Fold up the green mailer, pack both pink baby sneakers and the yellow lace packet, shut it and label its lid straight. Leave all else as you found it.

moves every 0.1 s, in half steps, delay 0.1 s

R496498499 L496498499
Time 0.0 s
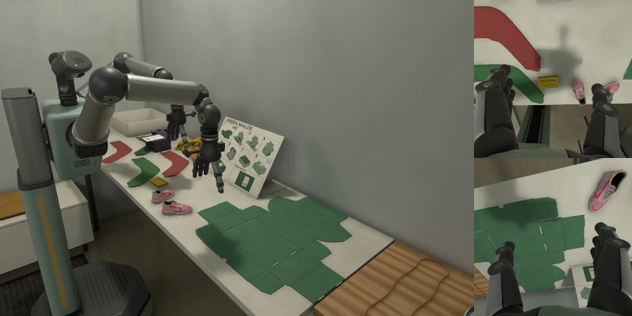C521 R478618508499600500445499584126t500425645i523574647m500574647r477574647e412531474 L436617609500600500556500417126t500576645i523426647m500426647r477426647e368534643

R498494502 L496496499
R498486502e504490503 L498488502e503492496
R496476501e504478501 L498478502e502480498
R496468499e504468501 L496466499e504470499
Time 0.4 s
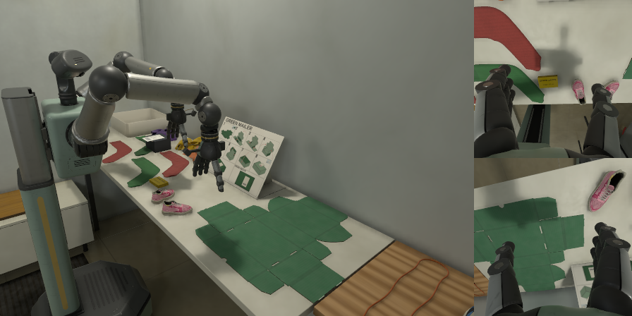C521 R478615508499600500445499584126t500425645i523574647m500574647r477574647e411529474 L436614609500600500556500417126t500576645i523426647m500426647r477426647e368532643

R496460499e504462503 L496460499e503464496
R498450500e503458505 L498452502e501458494
R498444502e501454506 L498446502e499454492
R496452501e503456505 L496450499e501458494
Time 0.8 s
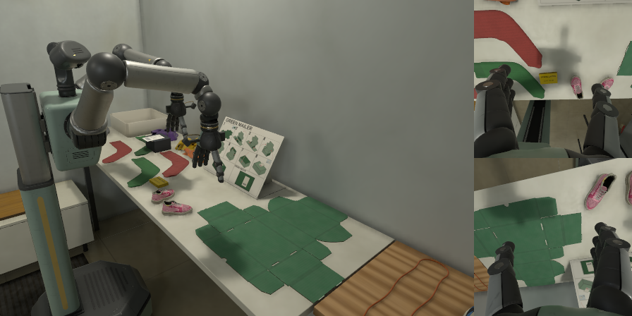C521 R478605508499600500445499583126t500425645i523574647m500574647r477574647e411519475 L436604609500600500556500417126t500576645i523426647m500426647r477426647e367522643

R496458499e504460503 L496458499e503462496
R498458500e504462503 L498460502e502464498
R498458500e504462503 L498460502e502464498
R496458501e504462503 L496460499e503462496
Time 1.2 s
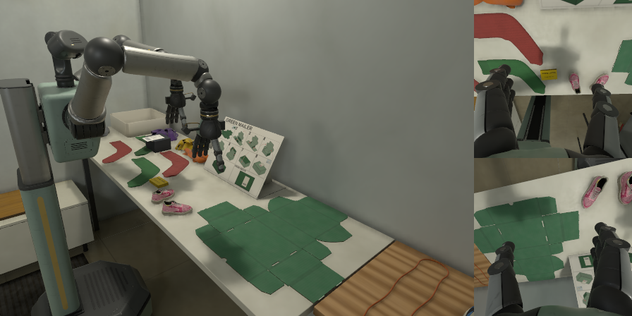C521 R478596507499600500445499583126t500425645i523574647m500574647r477574647e411510475 L436595609500600500556500417126t500576645i523426647m500426647r477426647e367514643

R496460501e504462503 L496460499e503462496
R496458501e504460503 L496458501e503462496
R496460499e506462503 L496460501e504464499
R498458500e504460503 L496458501e505462497
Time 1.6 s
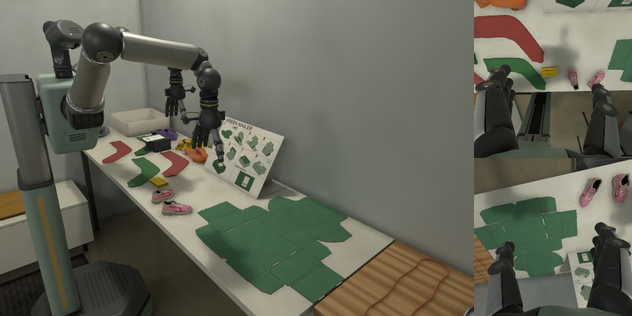C521 R478588508499600500445499584126t500425645i523574647m500574647r477574647e411502475 L435586609500600500556500417126t500576645i523426647m500426647r477426647e367505643

R498456500e504460503 L498458500e503460496
R496456501e504460503 L498458500e503460496
R496458501e504460503 L496458501e503460496
R496458499e504460503 L496458501e503462496
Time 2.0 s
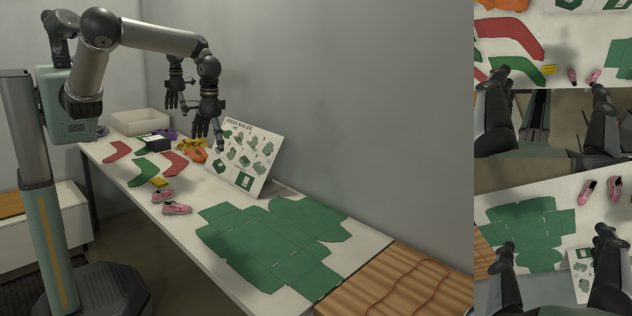C521 R478579508499600500445499584126t500425645i523574647m500574647r477574647e411493475 L436577609500600500556500417126t500576645i523426647m500426647r477426647e367496643

R496456499e504460503 L496458499e505462497
R498456502e506458503 L496458499e505460497
R496458501e506460503 L496458501e503460496
R496458501e504460503 L498458502e503460496
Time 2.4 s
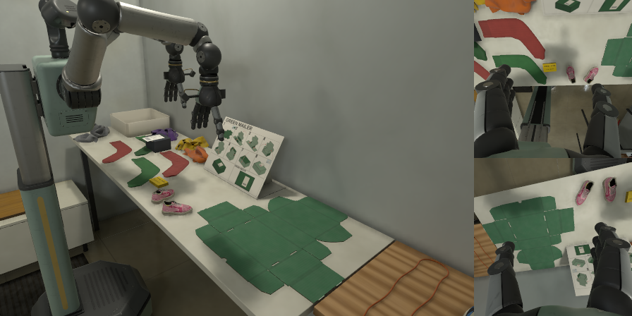C521 R478569508499600500445499584126t500425645i523574647m500574647r477574647e411483475 L436568609500600500556500417126t500576645i523426647m500426647r477426647e367486643

R496464501e506464501 L496466501e506466499
R496476499e508472499 L496478499e508476501
R498488500 L496486499
hold
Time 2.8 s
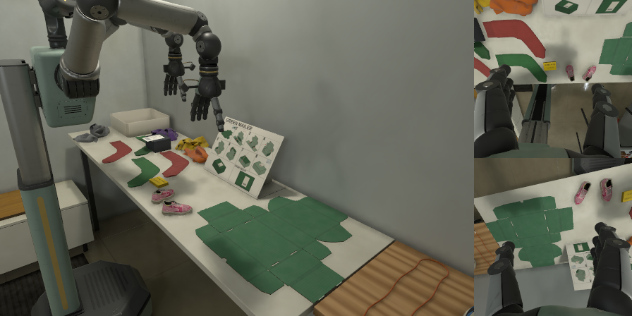C521 R478564507499600500445499584126t500425645i523574647m500574647r477574647e412477474 L436563609500600500556500417126t500576645i523426647m500426647r477426647e368480643

hold
hold
L496498501
hold
B500499500
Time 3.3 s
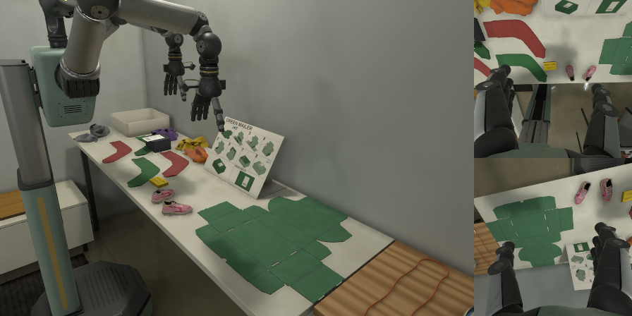C521 R478564507499600500445499584126t500425645i523574647m500574647r477574647e412477474 L436563609500600500556500417126t500576645i523426647m500426647r477426647e368481643

B500496500
B500491501
B499486501
B499482501
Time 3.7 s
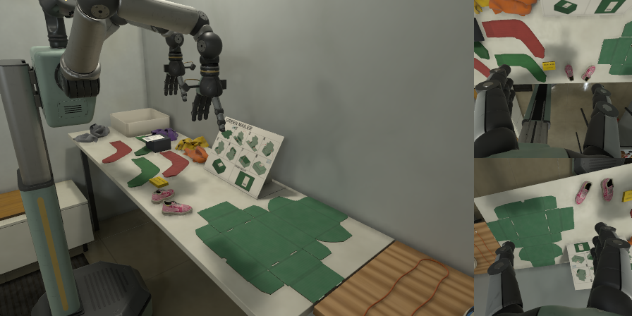C521 R480564505499600500445499583126t500425645i523574647m500574647r477574647e414478472 L437563606500600500556500417126t500576645i523426647m500426647r477426647e370481640

B499477502
B499474502
B499470502
B499466502
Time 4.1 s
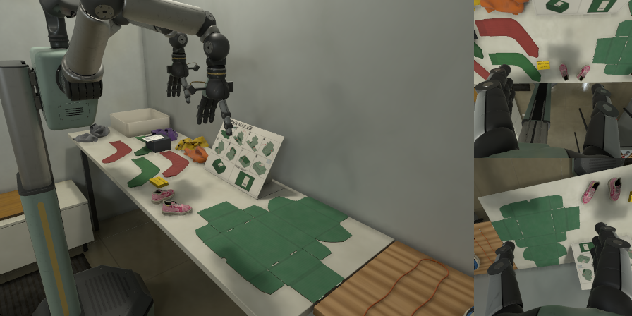C521 R486564496499600500444499583126t500425645i523574647m500574647r477574647e420478462 L443563597500600500556500417126t500576645i523426647m500426647r477426647e375481631

B499462503
B498459503
B498455503
B498452504
